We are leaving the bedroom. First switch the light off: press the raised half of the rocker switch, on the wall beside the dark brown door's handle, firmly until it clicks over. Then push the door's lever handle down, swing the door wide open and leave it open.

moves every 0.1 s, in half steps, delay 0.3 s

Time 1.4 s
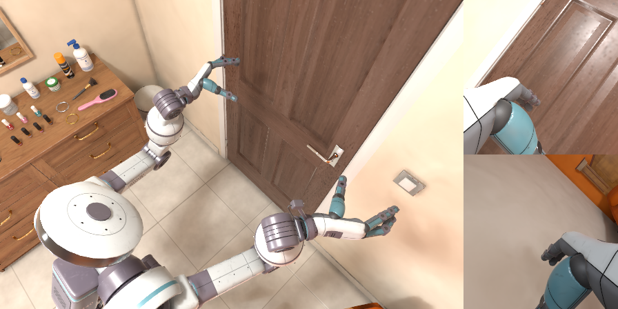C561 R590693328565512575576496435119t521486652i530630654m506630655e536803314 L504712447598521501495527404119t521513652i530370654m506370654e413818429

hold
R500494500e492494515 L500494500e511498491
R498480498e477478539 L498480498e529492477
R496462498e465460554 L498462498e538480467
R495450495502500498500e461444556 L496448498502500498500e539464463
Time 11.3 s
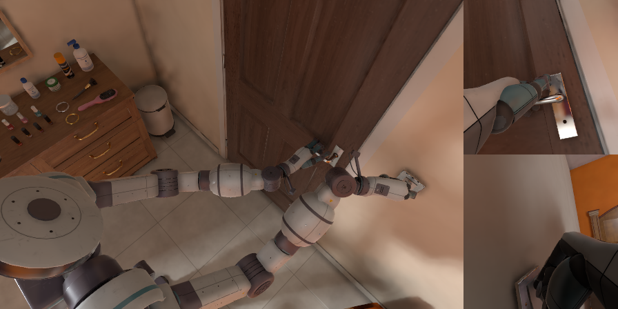C561 R651749361576556532562453437000t530554600i526558653m508555593e520793294 L596811419574560529465572440000t583382598i533399630m507395638e432801386

hold
Ri500502501
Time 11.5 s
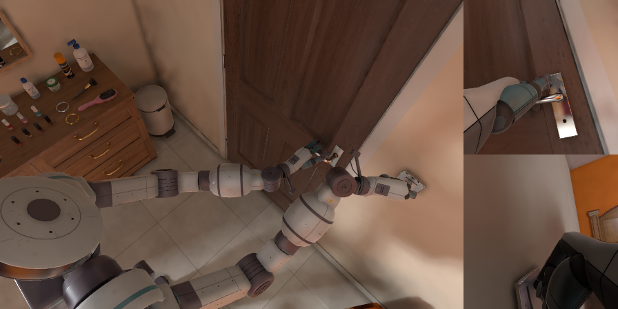C561 R651749361576556532561453437000t530554600i526558653m508555593e520793294 L596811419574560529465572440000t583382598i533399630m507395638e432801386

L504504502
L506506503
hold
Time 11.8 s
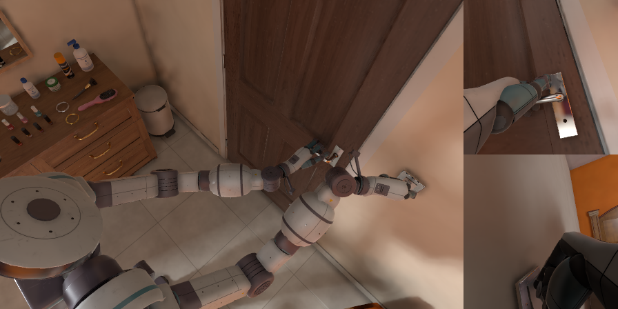C561 R651749361576556532561453437000t530554600i526559653m508555593e520793294 L596811419574560529465572440000t583382598i533399630m507395638e432801386

hold
hold
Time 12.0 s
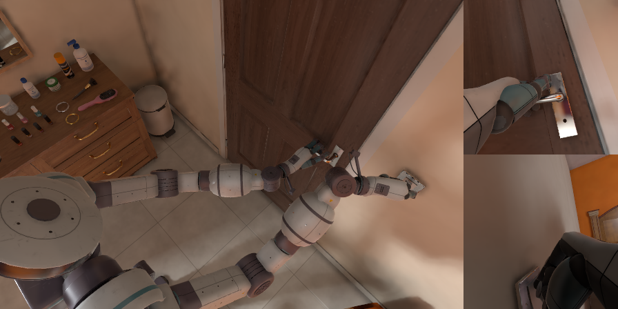C561 R651749361576556532561453437000t530554600i526559653m508555593e520793294 L596811419574560529465572440000t583382598i533399630m507395638e432801386

R491506493 L504514501493500495500
R475506475e492526471 L505524495487500490500
R456506448e484542454 L504530486480500485500e499508492
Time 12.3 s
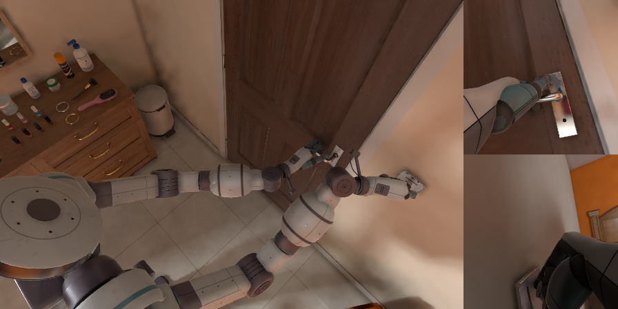C561 R651749361576556532561453437000t530554600i526559653m508555593e520793294 L597811419574560529465572440000t583382598i533399630m507395638e432801386

R443496428i500499500e477548445 L505522476474500481500e500502498
R440498420e473550440 L507524473471500476500m500502500e504498497
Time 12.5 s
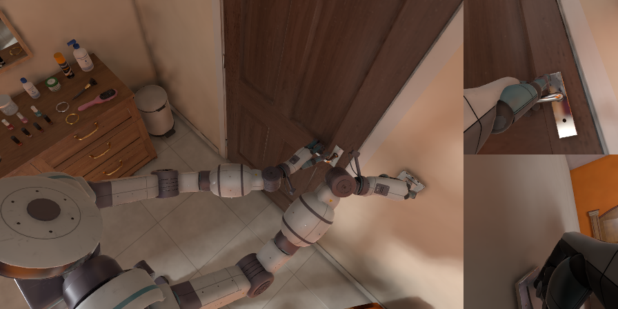C561 R650749360576556532562453437000t530554600i526560654m508555593e520793294 L597812419575560528466571439000t583382598i533399630m507395638e432801385

R446500417e476546436 L514528471471500476500e509498491
R454502414e478540435 L520528472471500476500m500503500e515494490
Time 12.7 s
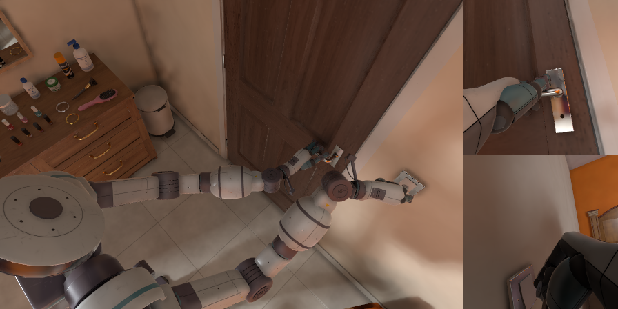C561 R647750356576556532562453437000t530554600i526561654m508555593e518798289 L598815418578558524469569434000t583382598i533399630m507393638e432802384

R458502414e478534435 L524524473471500476500e520490488
R466502421e481528441 L522518472472500478500m500504500e523486491
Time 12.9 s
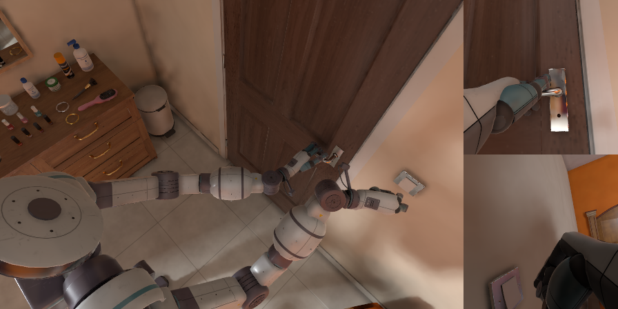C561 R640749347576556532562453437000t530554600i526560654m508555593e515803283 L598816415582554518474564427000t583382598i533399630m507393637e432802384

R472500432e484522450 L521514474476500483500e523482493
R480500447e487514462 L519512478482500486500i500501499m500505500e521484493
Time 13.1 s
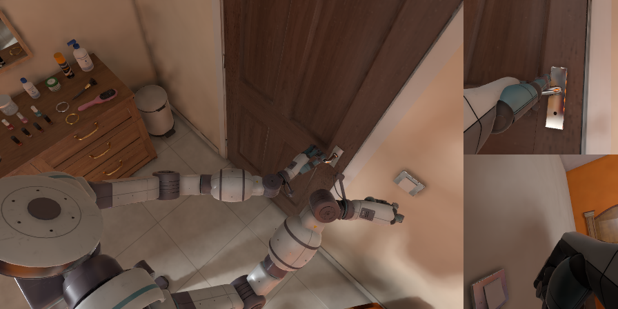C561 R634750339576556532562453437000t530554600i526560654m508555593e513807276 L600818413586549513479558421000t583382598i533399630m507393637e434801384

R488502464e491510473 L519510480487500490500e517488492
R496504481 L514508486493502495500e513492494
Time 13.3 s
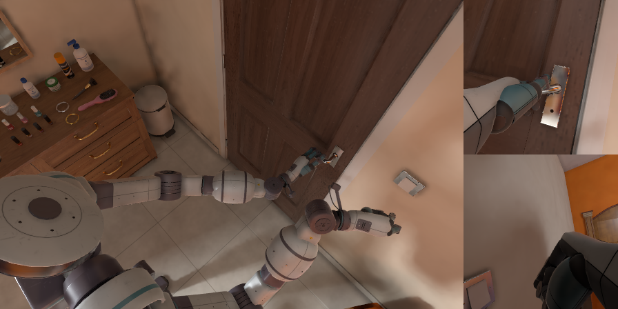C561 R631750332576556532562453437000t530554600i526560654m508555593e511811270 L601820411589544509483552417000t583382598i533399630m507393637e436800383

hold
R502500498 L509504491m500504500
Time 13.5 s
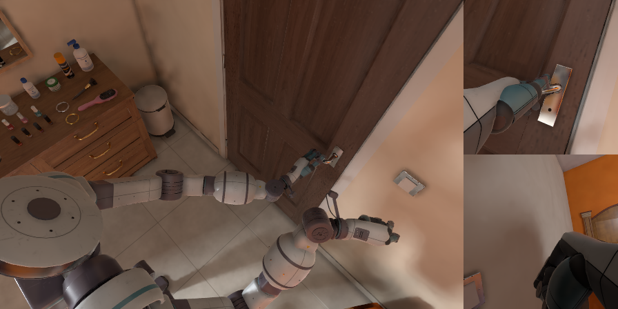C561 R628749324576556532562453437000t530554600i526560654m508555593e509812265 L603820409592538506487546412000t583382598i533399630m507393637e437798383

Lm500504500
R502502498 L507504489
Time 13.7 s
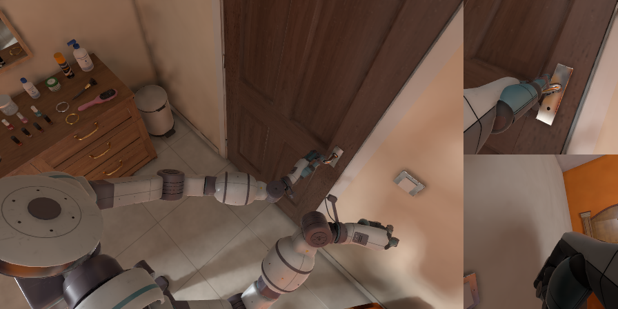C561 R627750322576556532562453437000t530554600i526560654m508555593e509813263 L604820408593536504487543411000t583382598i533399629m507394637e438798383

Lt500501500i499501501
R504502499
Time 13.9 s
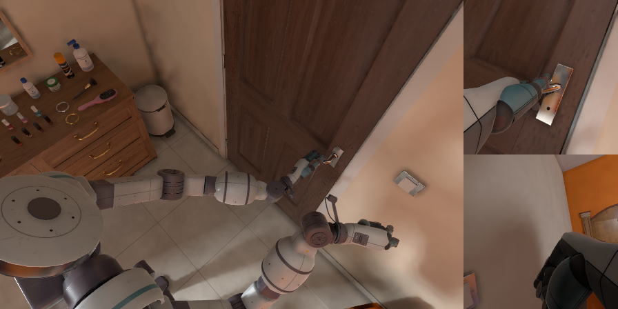C561 R627750322576556532562453437000t530554600i526560654m508555593e509813263 L604820408593536504487543411000t583382598i533399629m507395637e438797383

R506502499
hold
Lt500500501m501504501
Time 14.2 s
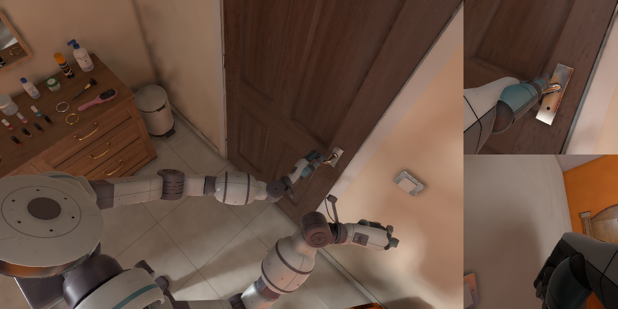C561 R627750322576556532562453437000t530554600i526560654m508555593e509813263 L604820408593536504487543411000t583382598i533399629m507395637e438797383

hold
Li500502500
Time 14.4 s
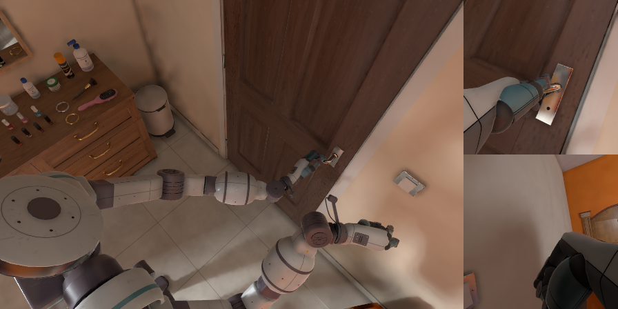C561 R627750322576556532562453437000t530554600i526560654m508555593e509813263 L604820408593536504487543411000t583382598i533399630m507395637e438797383

L504504486
L495504479500502500500i501501500m500503500e491504509
L480506467500506500500e471514519
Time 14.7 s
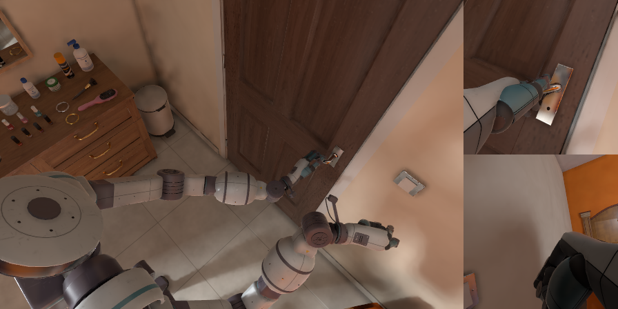C561 R627750322576556532562453437000t530554600i526560654m508555593e509813263 L604820408593536504487543411000t583382598i533399630m507395638e438797383

L463506457500508500500e453528522
L446506447500512500500e434538526
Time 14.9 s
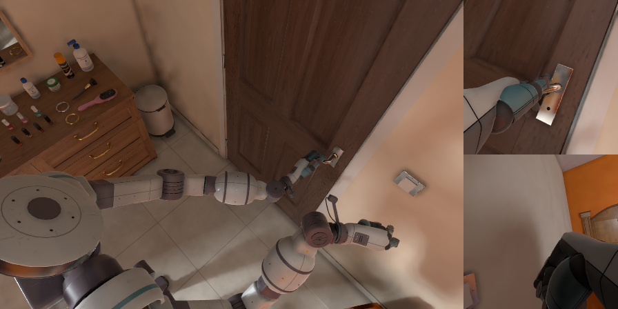C561 R627750322576556532562453437000t530554600i526560654m508555593e509813263 L604820408593536504487543411000t583382599i533400630m507395638e438798383

L429506439500514500500e417542532
L412504432500518500500i500501499e402540540
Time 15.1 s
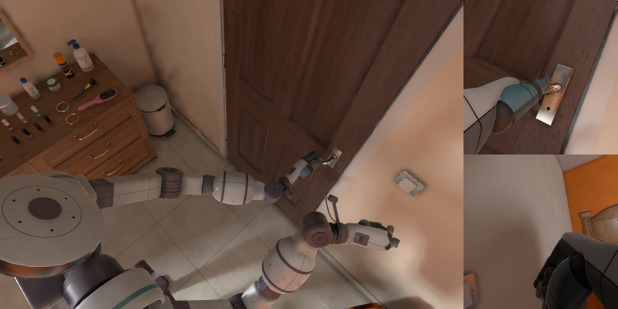C561 R627750322576556532562453437000t530554600i526560654m508555593e509813263 L601820406593536502485543411000t583382599i533400630m507395638e435799386

L396504430500522502500e391534549
L385502433502522502500e384524554
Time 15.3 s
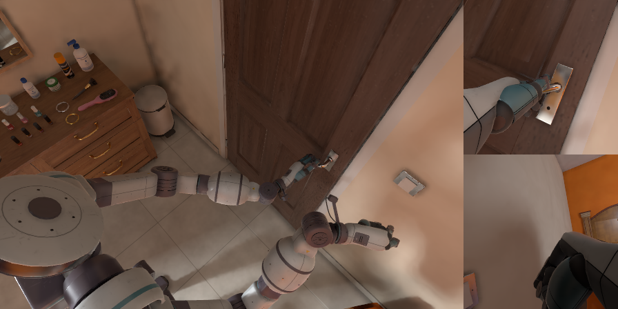C561 R627750322576556532562453437000t530554600i526560654m508555593e509813263 L595820402593537498482543411000t583382599i534400630m507395638e428802389

L381500439501522504500t501500500i499500500e384514556
L378498446501524504500e384502558
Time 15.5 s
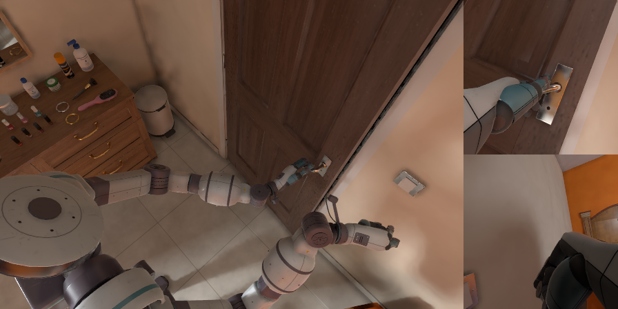C561 R627750322576556532562453437000t530554600i526560654m508555593e509813263 L586820396593537493476543413000t583382599i534400630m507395638e418806394

L375498452501524504500m499502500e384492558
L374496458501524504500t499500500e384484554
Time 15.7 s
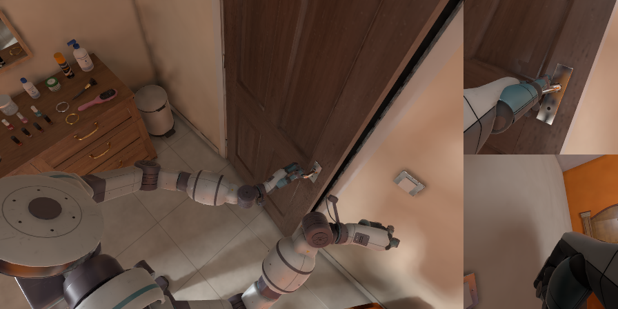C561 R627750322576556532562453437000t530554600i526560654m508555593e509813263 L574820390591538486469543415000t583382599i534400629m507395638e406809400

L372500460501522504500e383478550
L371500466501522504500e382474544
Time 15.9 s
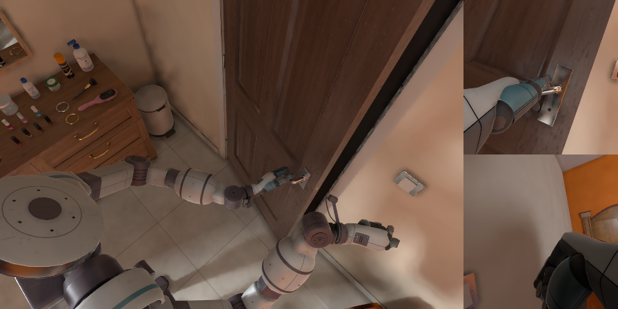C561 R627750322576556532562453437000t530554600i526560654m508555593e509813263 L561819384589540480462543418000t584382599i533400629m507395638e394809407

L369502467499522504500e378470537
L368502473498522502500e375468531
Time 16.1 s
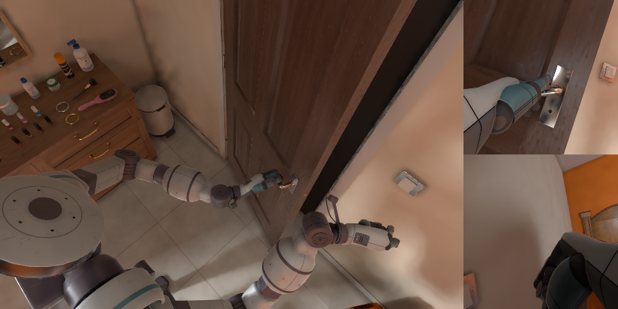C561 R627750322576556532562453437000t530554600i526560654m508555593e509813263 L548818380587542474455544422000t584382599i533400629m507395638e382807413

L368504475496522501500e374466522
L368506479496522501500e370464512
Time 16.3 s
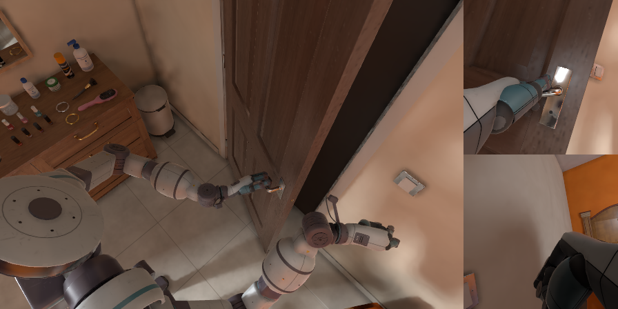C561 R627750322576556532562453437000t530554600i526560654m508555593e509813263 L534817377584544468449544426000t583382599i533400629m507395638e370804418

L367506485496522499500e367460503
L370504490496520499500m500503499e368462491
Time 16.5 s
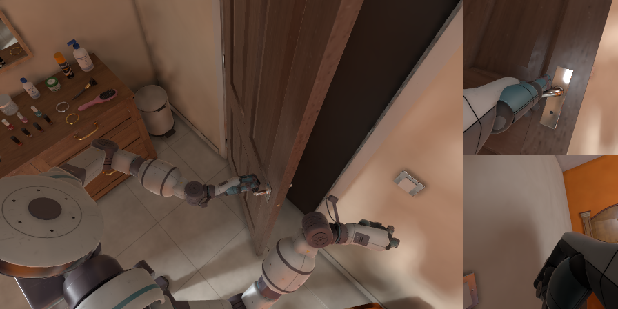C561 R627750322576556532562453437000t530554600i526560654m508555593e509813263 L521817375581545463444544430000t583382599i533400629m507395638e357800422

L380506493496520499500e374468480
L394504497496518499500e383476467
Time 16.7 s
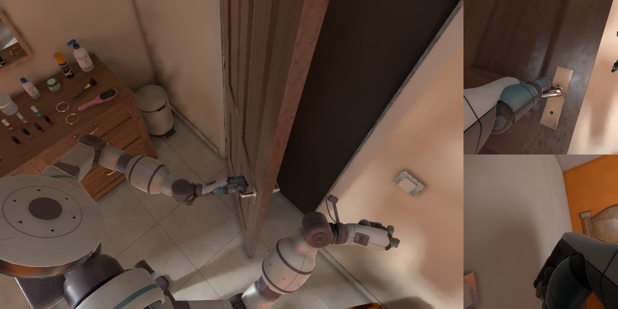C561 R627750322576556532562453437000t530554600i526560654m508555593e509813263 L507817373578545457438543434000t583382599i533400629m507395638e344796424

L420506498498514502500e410486464
L444506497498510502500m500502501e432500461
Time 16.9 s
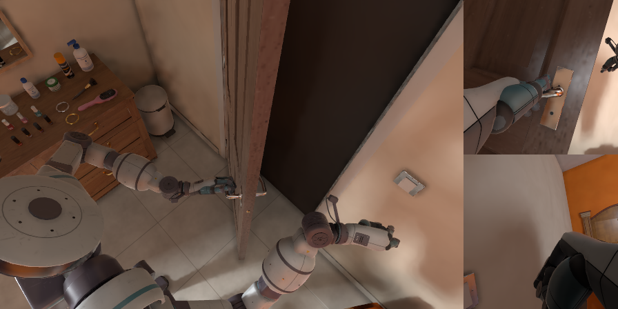C561 R627750322576556532562453437000t530554600i526560654m508555593e509813263 L493817372575545452434544439000t583382599i533400629m507395637e330791424

L456504496496508499500e445512457
L460504497496508499500e444522447
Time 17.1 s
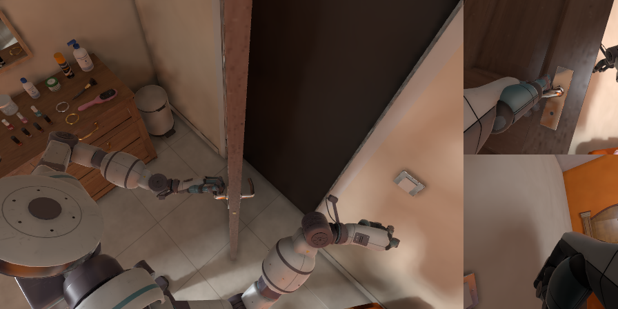C561 R627750322576556532562453437000t530554600i526560654m508555593e509813263 L481817372572545447431544443000t583382599i533400629m507395636e318788421

L458504497498508502500e442532430
L456504496498508502500e441544410
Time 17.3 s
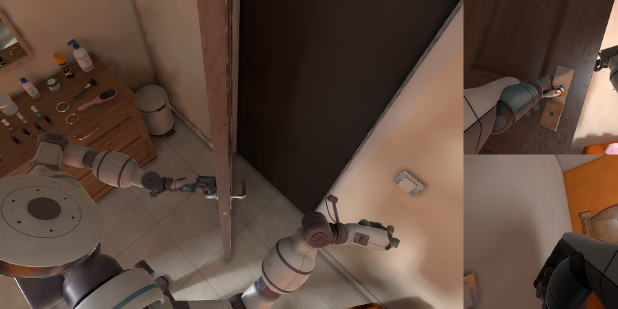C561 R627749322576556532562453437000t530554600i526560654m508555593e509813263 L475817373570545445429544445000t583382599i533400629m507395637e310787418

L448504499498508500500e438544399
L439508504498506500500e434532401
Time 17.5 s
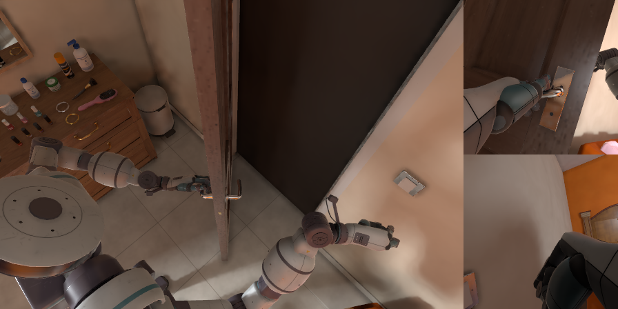C561 R628750322576557532562453437000t530554600i526560654m508555593e509813263 L471817373569545443428543446000t583382599i533400629m507394637e305788414

L435508508498506500500m499503501
L436504508498506500500i501499501m499504501e447496441
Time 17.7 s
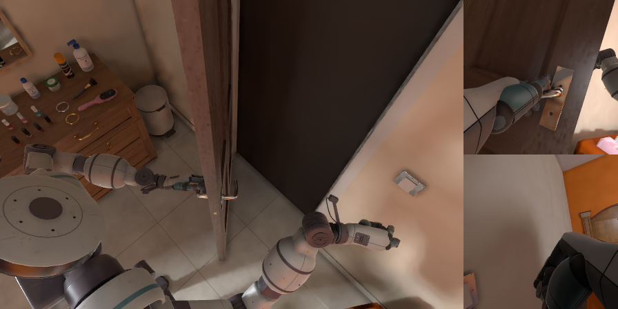C561 R628750322576556532562453437000t530554600i526560654m508555593e509813263 L466816374567545441426543448000t583382599i533400629m507394637e299791407

L422504514498506500500e438472452
L402502522498508500500e427448458
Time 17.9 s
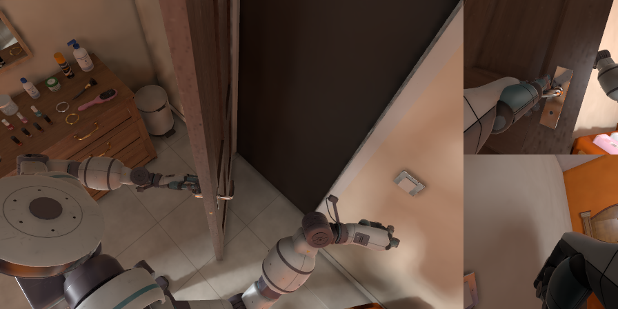C561 R628750321576556532562453437000t530554600i526560654m508555593e509813263 L460817375566545440425543450000t583382599i533400629m507394637e292793398

L387498532500508498500m500504500e422444448
L380496539500506498500i499501499e424450434
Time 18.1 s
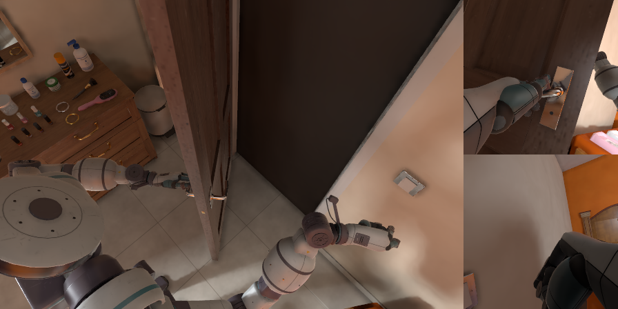C561 R628750321576556532562453437000t530554600i526560654m508555593e509813263 L453817376564545438424543452000t583382599i533400629m507394638e287793392

L377496545500506498500e434456431
L381494551500506498500e442458434
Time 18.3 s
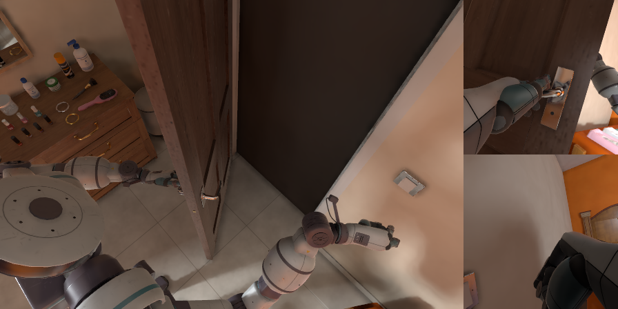C561 R628750322576556532562453437000t530554600i526560654m508555593e509813263 L444817379562546437422543455000t583382599i534399630m507395638e279787388

L382494558502506498500e453462442
L385492564502506498500m500503499
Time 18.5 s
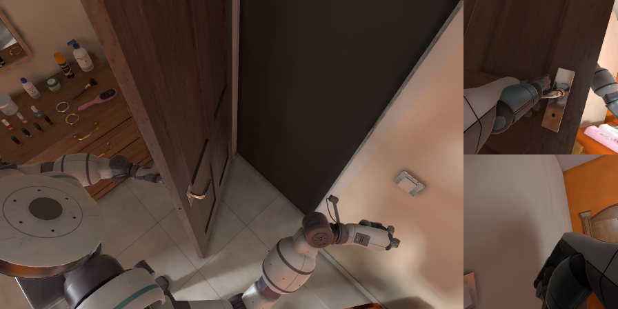C561 R628750321576557532562453437000t530554600i526560654m508555593e509813263 L431816383561546436421544457000t583382599i533399630m507395638e271781382

L387490568502504498500
L390490575502504496500e477476471
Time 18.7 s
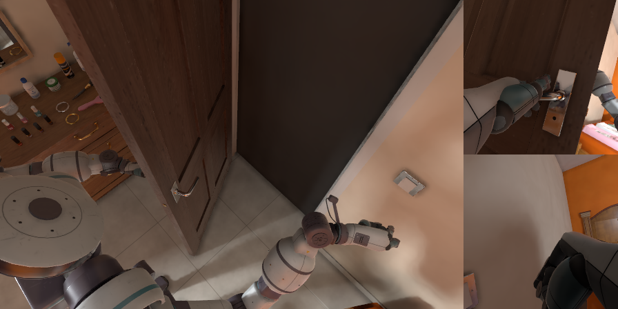C561 R627750321576556532562453437000t530554600i526560654m508555593e509813263 L419815389560546435421546459000t583382599i533400629m507395638e265777375

L391492579502506496500e486482484
L395490583502506498500m499502500e492484499
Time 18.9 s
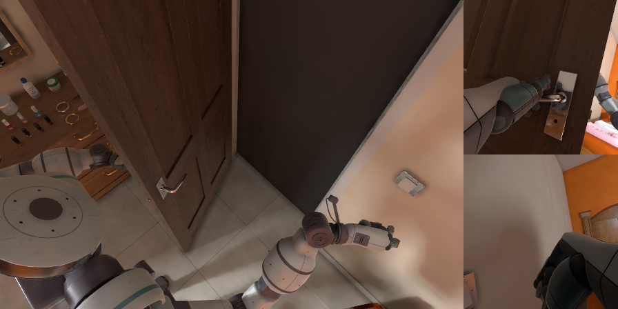C561 R628750321576556532562453437000t530554600i526560654m508555593e509813263 L407814396559547435421547461000t583382599i533400629m507395638e261773370

L401490584502506498500
L409494581502506498500
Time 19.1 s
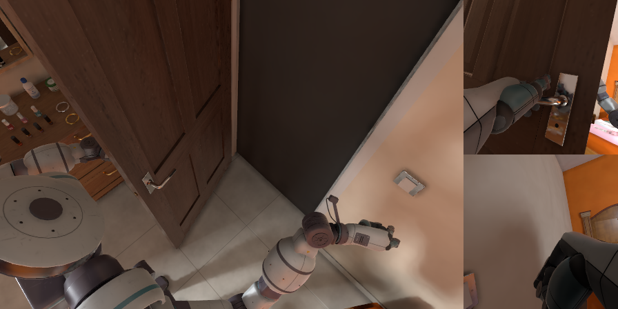C561 R628750321576556532562453437000t530554600i526560654m508555593e509813263 L398813401559548435421548463000t583382599i533400629m507396637e258770367

L420492579500508498500m499502501
L430494572500508500500m500501501
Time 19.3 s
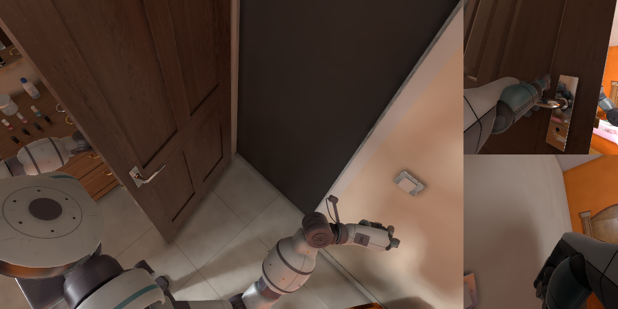C561 R628749321576556532562453437000t530554600i526560654m508555593e509813263 L384811412559548435421550466000t583382599i533400629m507396637e257768366

L442496563500508500500
L453500553500506500500
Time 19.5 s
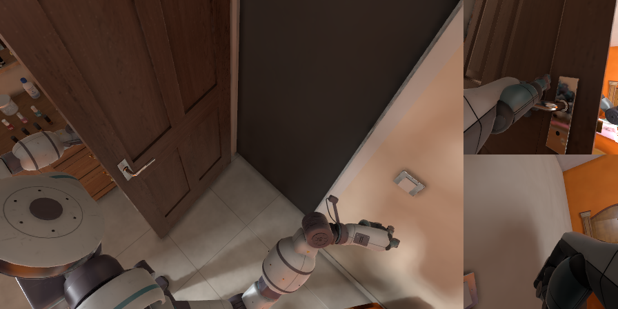C561 R628750321576556532562453437000t530554600i526560654m508555593e509813263 L375810421558549435421552468000t583382599i533400629m507396637e257767368

L462500542500506500500e512496532
L470500532500506502500e511496528
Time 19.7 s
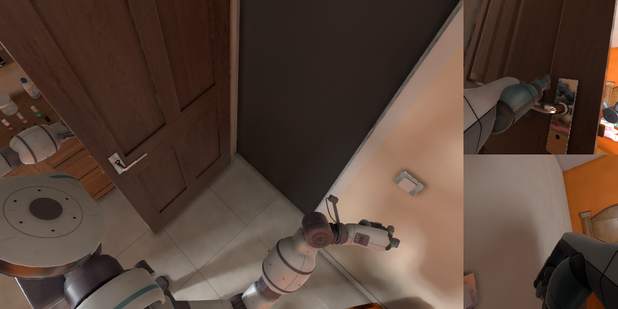C561 R627750322576556532562453437000t530554600i526560654m508555593e509813263 L367809428557549434420552470000t583382599i533400629m506396638e258766372

L479502526m500501500
L486504516500504502500
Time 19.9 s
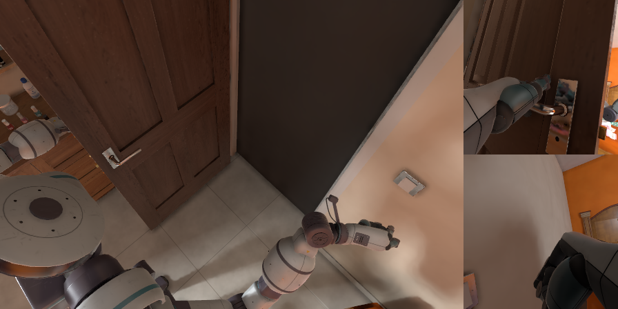C561 R628750322576556532562453437000t530554600i526560654m508555593e509813263 L362809434556549433420553472000t583382599i533400629m507395638e259765376

L491504509
hold
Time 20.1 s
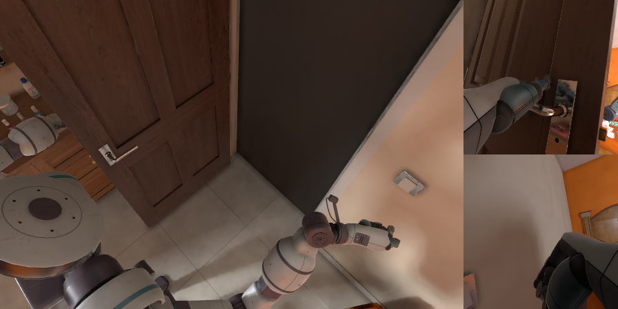C561 R628749321576556532561453437000t530554600i526560654m508555593e509812263 L359808438554549432419553474000t583382599i533400629m507395638e260764378

hold
hold
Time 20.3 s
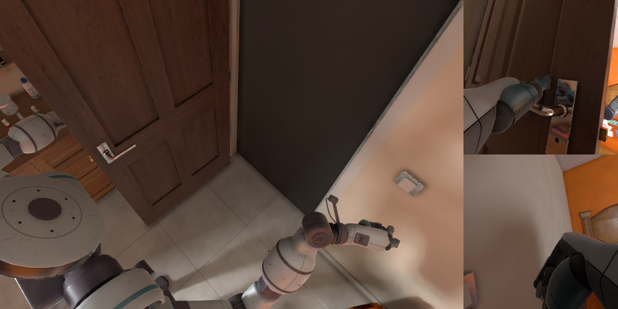C561 R628750321576556532562453437000t530554600i526560654m508555593e509813263 L357808440554549431419553475000t583382599i533400629m507395638e261764380

L502496498
L504486497
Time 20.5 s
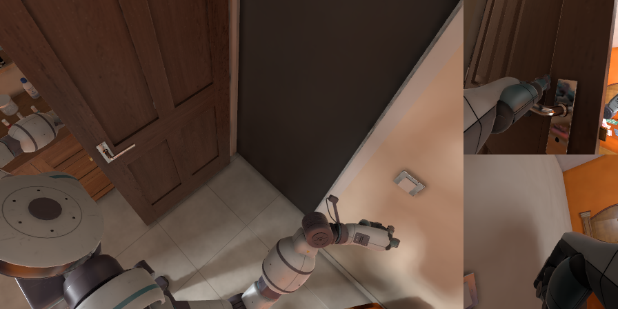C561 R628750321576556532562453437000t530554600i526560654m508555593e509813263 L356808441553550431419553475000t583382599i533400629m507395638e261764381

L505468493498496500500
L505452491498492500500m499501499
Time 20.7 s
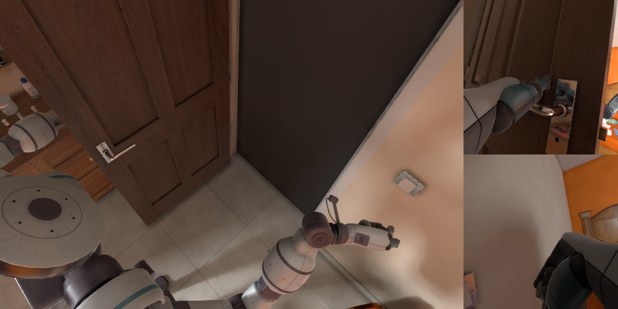C561 R628750321576556532562453437000t530554600i526560654m508555593e509813263 L356808441553550431419553475000t583382599i533400629m507395638e261764381

L499432494498486498500m500499500
L486420496499482496500
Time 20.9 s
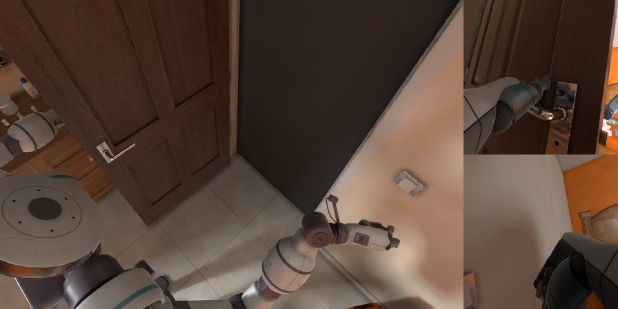C561 R627750322576556532562453437000t530554600i526560654m508555593e509813263 L357806440553549431419552475000t583382599i533400629m507396638e260763380

L462424501499480496500
L441434507499480496500
